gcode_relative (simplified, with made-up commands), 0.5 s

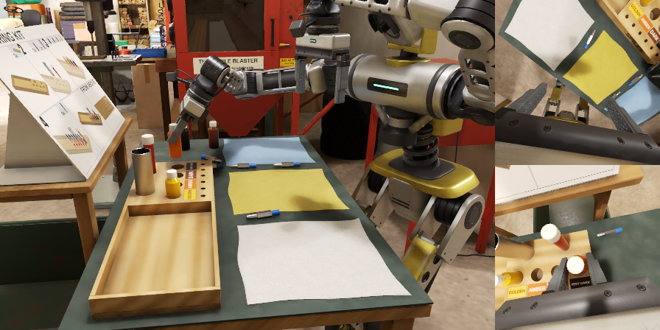R 543 -330 124, 53 -24 -81, -42 -91 0, 33. L 342 7 275, 0 0 -100, 0 -100 0, 110. Base. Camera 937 634 453, -51 -78 -37, -83 55 -1

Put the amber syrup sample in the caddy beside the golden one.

T1 G91 G1 X27.0 Y62.7 Z-1.3 A0.2 B0.2 C1.3 S0.3
